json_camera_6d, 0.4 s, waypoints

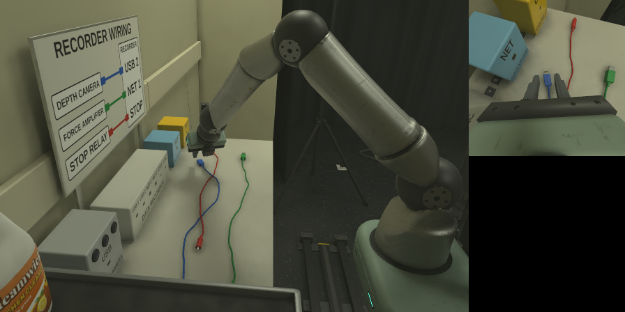R -108 -10 1137, -24 39 89, 94 -14 31, 30. Base. Camera 537, 2 -90 -44
{"arm": {"position": [-0.108, -0.010, 1.137], "rotation": [-0.243, -0.909, 0.338, 0.941, -0.136, 0.310], "gripper": 0.030}, "base": [0.000, 0.000, 0.000]}

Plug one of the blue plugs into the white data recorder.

{"arm": {"position": [-0.109, 0.012, 1.156], "rotation": [-0.298, -0.900, 0.317, 0.911, -0.168, 0.377], "gripper": 0.030}, "base": [0.000, 0.000, 0.000]}
